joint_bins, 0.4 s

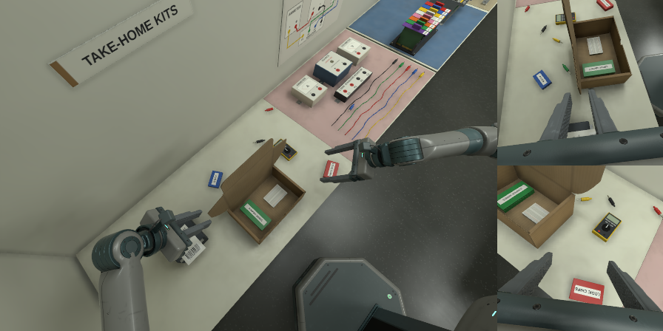R joints 25 56 -43 131 37 -68 30, 550 -246 103, 56 26 -79, 48 -87 5, 104. L joints 68 41 -61 78 99 -81 -59, 702 205 204, 0 -56 -83, -100 0 0, 32. Torso joints 754. Base. Camera 483 179 867, 33 -27 -90, -71 -70 -5

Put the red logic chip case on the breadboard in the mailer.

109 146 131 123 135 139 135 210 128 128 128 128 128 128 128 64 128 128 128 128
